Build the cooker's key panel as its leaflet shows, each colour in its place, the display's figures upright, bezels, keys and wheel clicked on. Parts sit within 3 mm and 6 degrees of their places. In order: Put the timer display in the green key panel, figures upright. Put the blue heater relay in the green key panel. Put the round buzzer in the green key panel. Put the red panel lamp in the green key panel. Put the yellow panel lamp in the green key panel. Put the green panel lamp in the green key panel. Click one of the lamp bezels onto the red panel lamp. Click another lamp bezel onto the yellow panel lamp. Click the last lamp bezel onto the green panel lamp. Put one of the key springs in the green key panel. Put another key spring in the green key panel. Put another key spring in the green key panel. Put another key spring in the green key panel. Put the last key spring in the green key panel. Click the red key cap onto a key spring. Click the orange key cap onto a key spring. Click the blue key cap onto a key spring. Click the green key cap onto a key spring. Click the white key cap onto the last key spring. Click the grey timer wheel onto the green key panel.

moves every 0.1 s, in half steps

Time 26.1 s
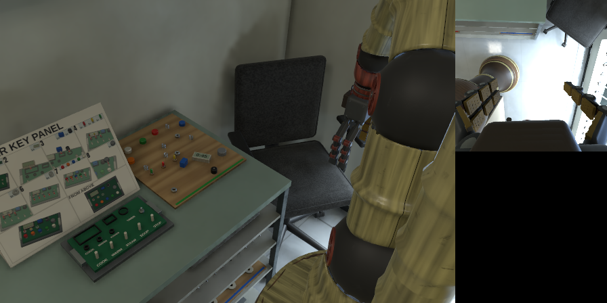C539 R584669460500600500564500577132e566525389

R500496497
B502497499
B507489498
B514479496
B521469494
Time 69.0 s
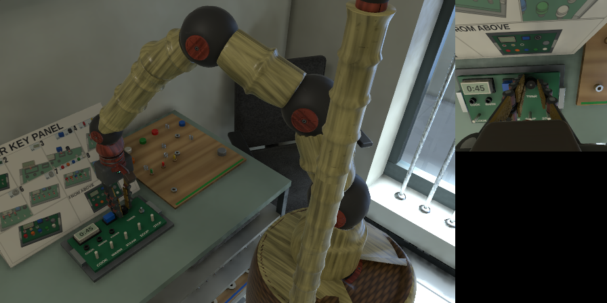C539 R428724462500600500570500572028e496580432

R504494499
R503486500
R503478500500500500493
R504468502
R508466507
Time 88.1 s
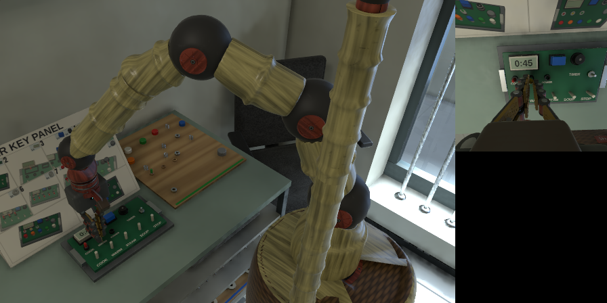C539 R417721434500600500570500572007e492579418

R503504500
R503504500
R503502500
hold
hold
hold
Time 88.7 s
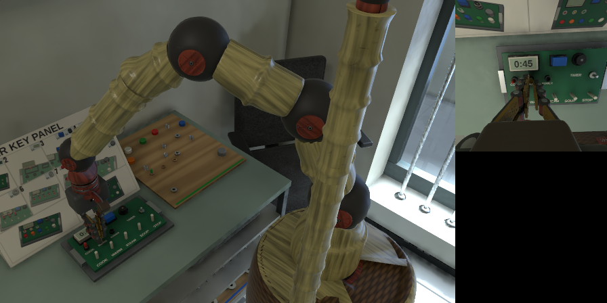C539 R417722434500600500570500572007e492579418

R503500500
R502502499
R502504499
R503502500500500500510
hold
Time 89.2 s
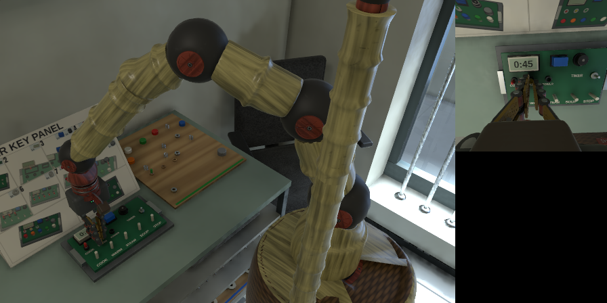C539 R417723434500600500570500572006e491580418

hold
hold
hold
hold
hold
R503492498
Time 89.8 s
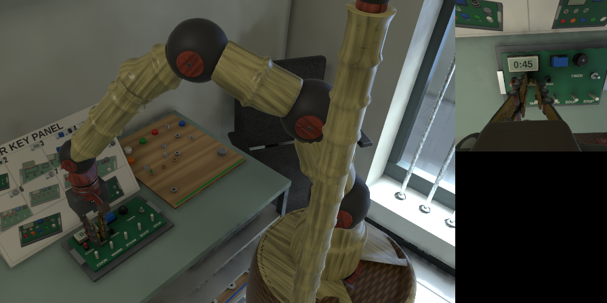C539 R417723434500600500570500572017e491580419

R504486499
R503478500
R507472502500500500504
R519472505
R537476509
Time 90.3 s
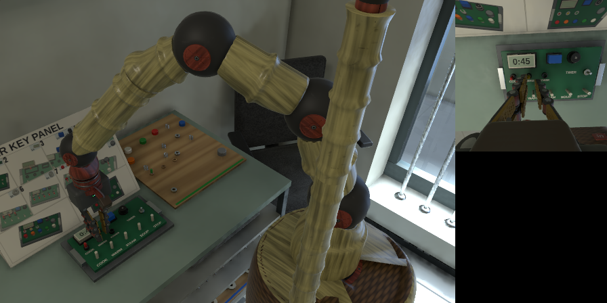C539 R420718435500600500570500572017e494577418

R561484517
R578488523
R594494534
R600494542
R599498550
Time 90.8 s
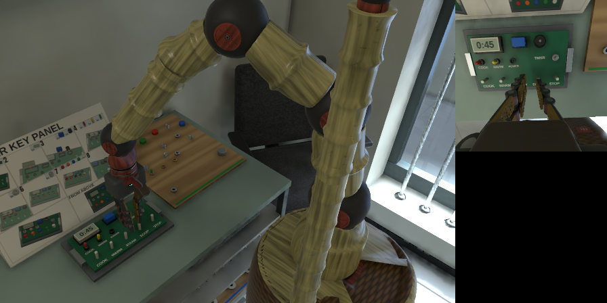C539 R440717442499600500570501572021e507569421

R588496556
R572498561
R560498565
R545498572
R534496577
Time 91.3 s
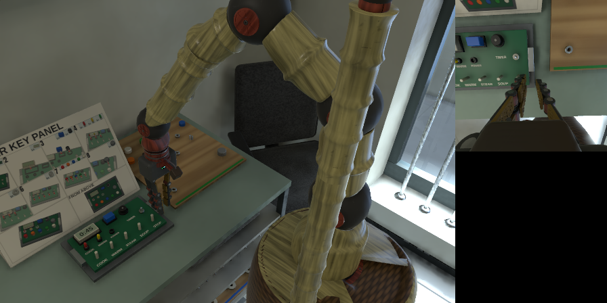C539 R459717461499600499570501572021e517566428

R517496582
R505496586
R489498591
R479500594
R468502593
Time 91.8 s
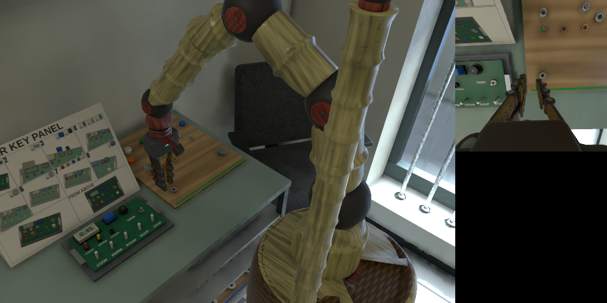C539 R457717485500600499570501572021e515571440

R462506589
R459512579
R459512569
R464510555
R471506545
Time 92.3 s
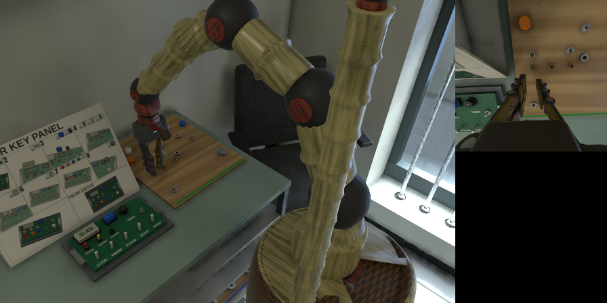C539 R446721503501600499570500572021e506581452

R480502530
R489498518
hold
hold
hold
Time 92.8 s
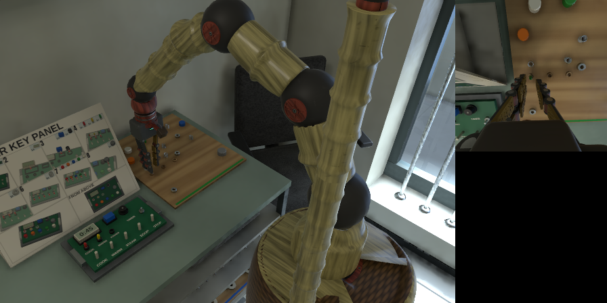C539 R444721507500600500570500572021e504583454

R502502499
R500506500
R503514500
R503518500
R504518499
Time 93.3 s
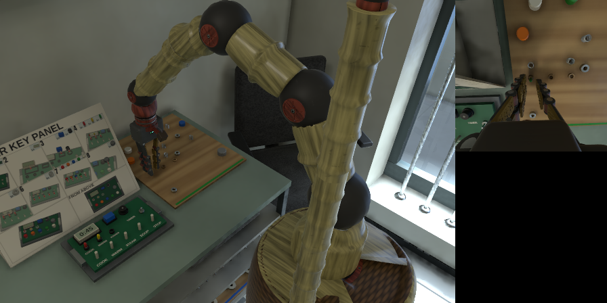C539 R443725507500600500570500572021e503585455

R502512499
R502508499
R503504500
hold
hold
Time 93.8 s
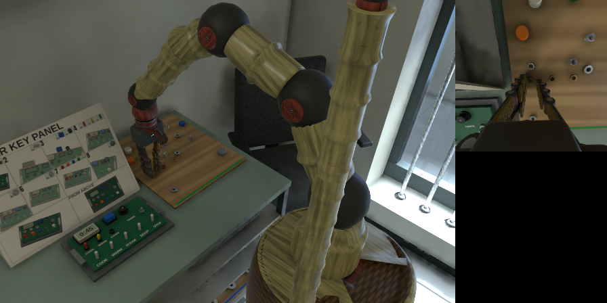C539 R443727507500600500570500572021e502587456

R502496499501500502486
Re490502510
hold
hold
hold
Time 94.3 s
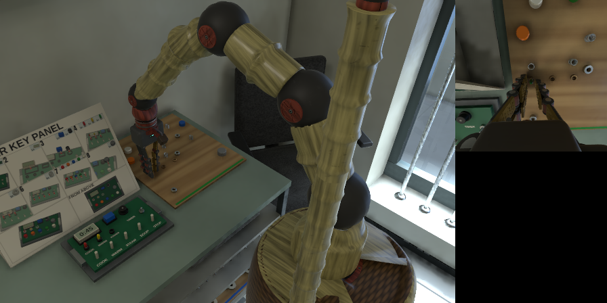C539 R443727507500600500570500572014e502586456

hold
hold
hold
R503496500
R503488500
R503476500
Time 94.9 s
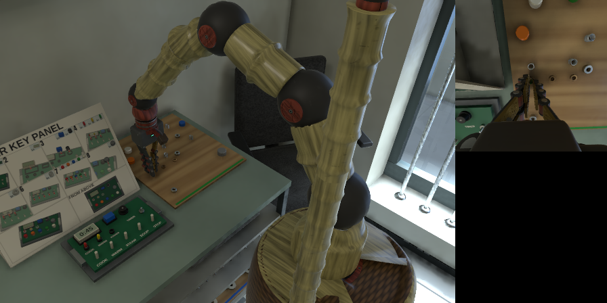C539 R443727507500600500570500572007e502586456

R501462494
R500452487
R494454469
R488460448
R480472425
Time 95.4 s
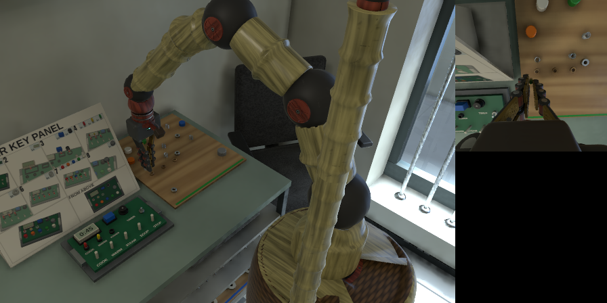C539 R442716500499600501570500572006e505579449

R474480407
R473492395
R473496395497500500500
R473496395
R473496395
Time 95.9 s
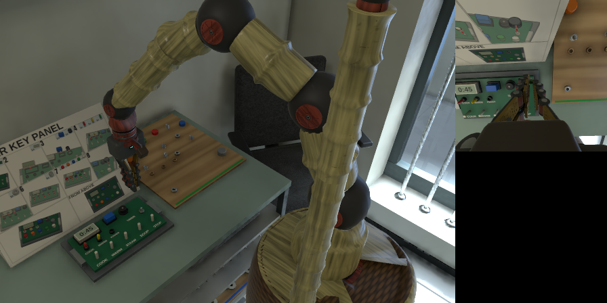C539 R434714474500600500570500572006e503574436

R473496395
R474496399
R476498410
R481498422
R487504440
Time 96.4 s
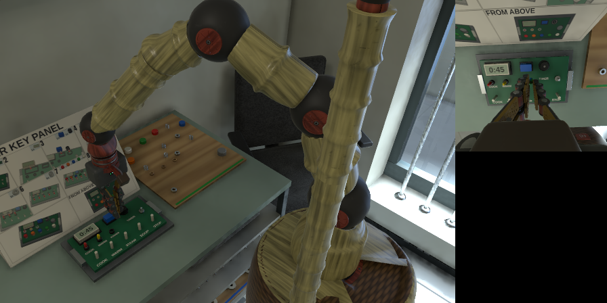C539 R426714448500600500570500572007e500573424

R489510456
R495518474
R497520487
R502518496
R502510499
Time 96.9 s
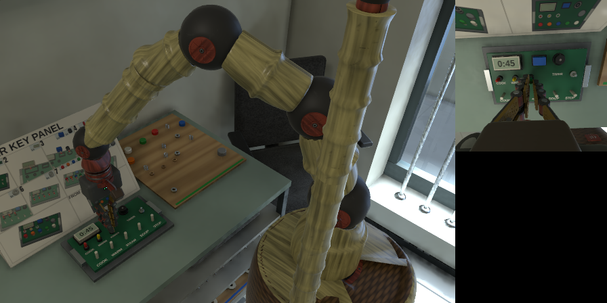C539 R424720441500600500570500572007e496576422

hold
hold
R503496500
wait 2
R501498502
R501500502
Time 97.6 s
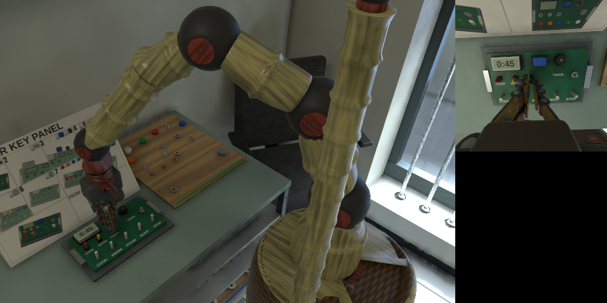C539 R424720441500600500570500572007e496576422

R501502502
R503504500
R503504500
R502502499
hold
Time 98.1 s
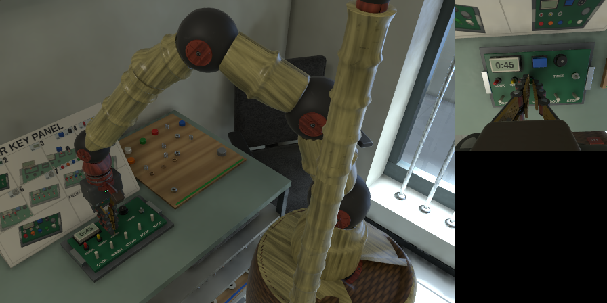C539 R424722442500600500570501572007e495577422

hold
hold
R503500500
R503502500
R503504500
R503502500500500500510
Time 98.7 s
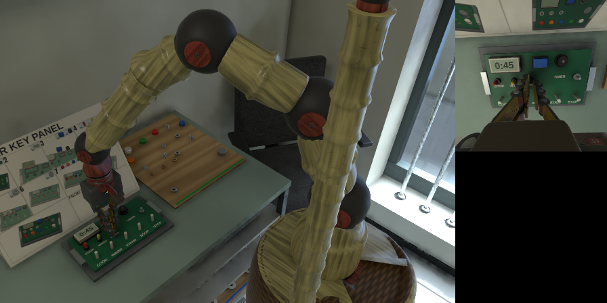C539 R424723442500600500570500572006e495578422

hold
hold
hold
hold
hold
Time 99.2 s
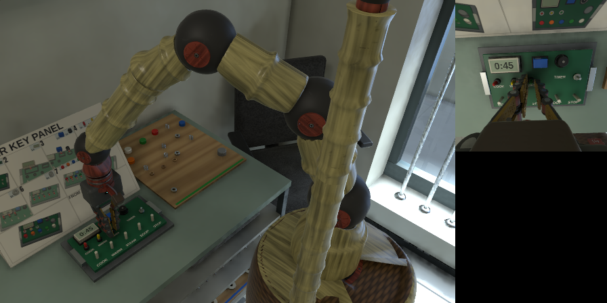C539 R424723442500600500570500572017e494578422

hold
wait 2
R504488499
R503478500500500500513
R506470505
R511468512
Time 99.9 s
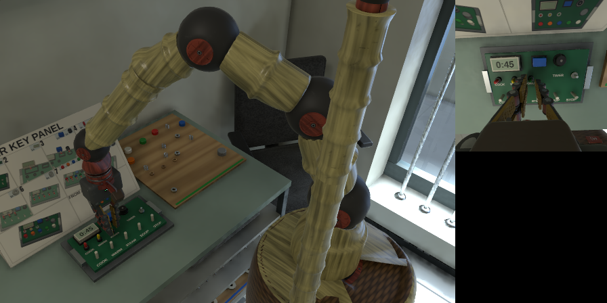C539 R424721442500600500570500572017e496576422

R523474527
R538482544
R556492563
R564494577
R570498582
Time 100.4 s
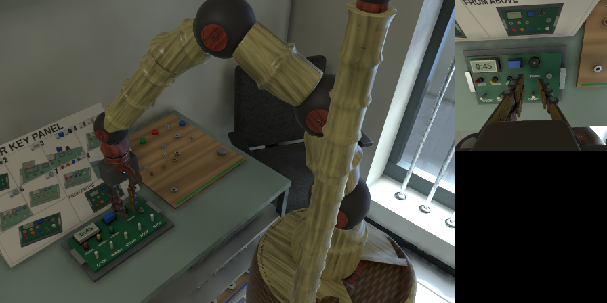C539 R435717455500600499570501572030e504572428

R571496584
R574498584
R571498584
R565504579
R558510569
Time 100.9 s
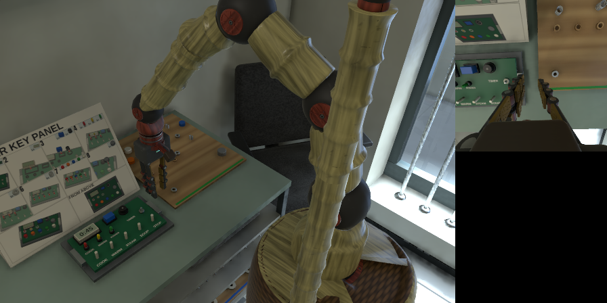C539 R454717477499600499570501572030e513570438

R548516556
R538516544
R527510529
R516502518
R509498508
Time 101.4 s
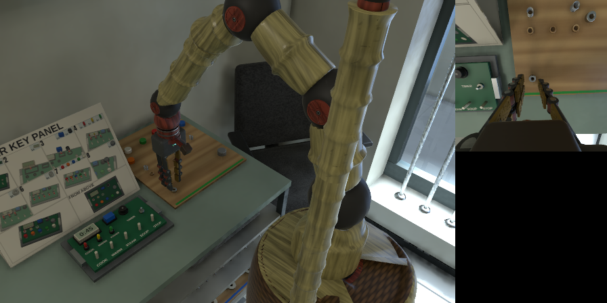C539 R462721488500600499570501572030e515572444

hold
hold
hold
R502502499
R502510499
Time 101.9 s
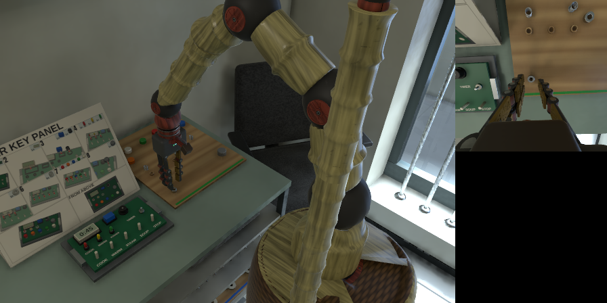C539 R463721488500600500570500572030e515572444

R503520500
R503526500
R504524499
R503520500
R503512500501500502500
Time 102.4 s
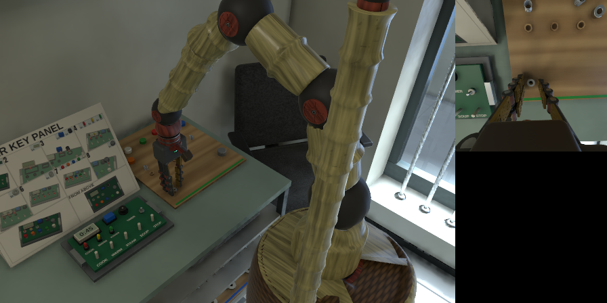C539 R463728488500600500570500572030e512576446

R503506498
R502500499
hold
R503498500500500500479
hold
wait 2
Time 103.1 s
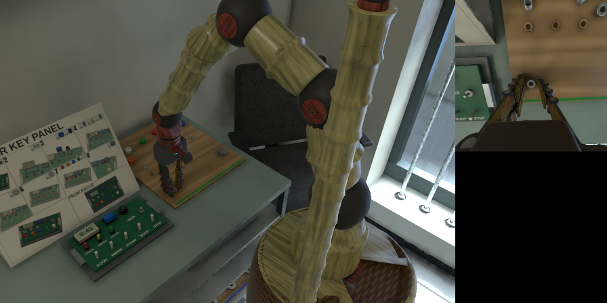C539 R463729488500600500570500572030e512576447

hold
hold
hold
hold
hold
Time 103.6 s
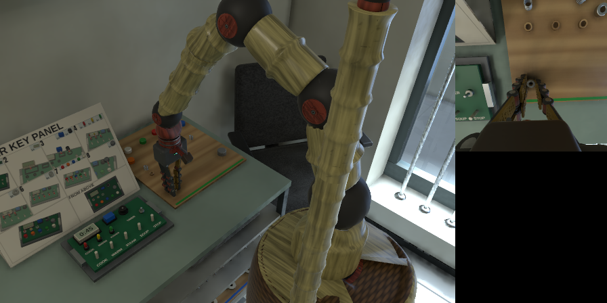C539 R463729488500600500570500572016e512576447

hold
hold
hold
R503494500
R503488500
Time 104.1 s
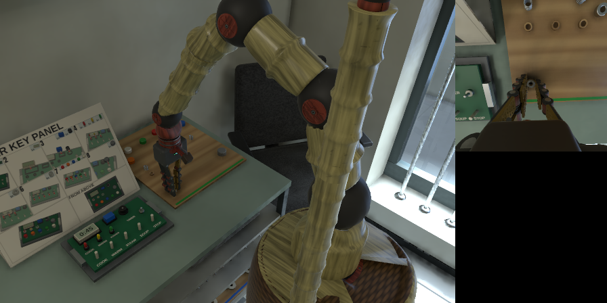C539 R463729488500600500570500572016e512576447

R502478499
R499464496
R496454491500498500500
R483454478500496500500
R469460463500494500500
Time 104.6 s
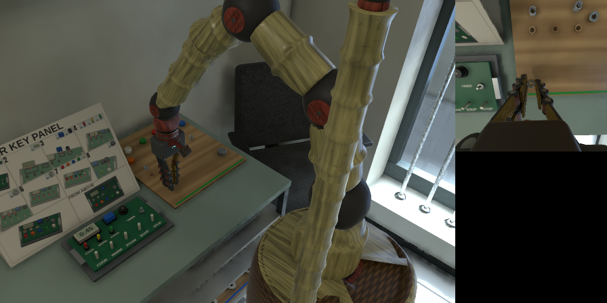C539 R461721486500600500569500573016e515572442

R450470445500490500500
R439482430498488501500
R433490423498488501500
R431494419498486501500
R431496419498486501500
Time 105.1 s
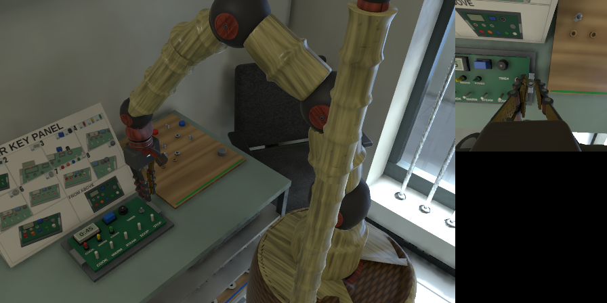C539 R444716467500600501561499579016e508571433

R431498419498486501500
R431498419498486501500
R431498419498486501500
R431496419498486501500
R432496421498486501500
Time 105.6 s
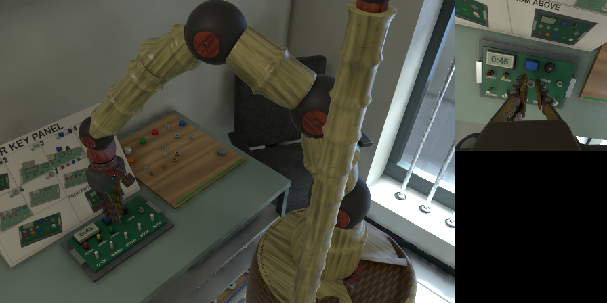C539 R425717446501600501550499587016e498575423

R437496427498488501500
R447498437498490501500
R458500449500492503500
R468500461500494503500
R481502475498496501500
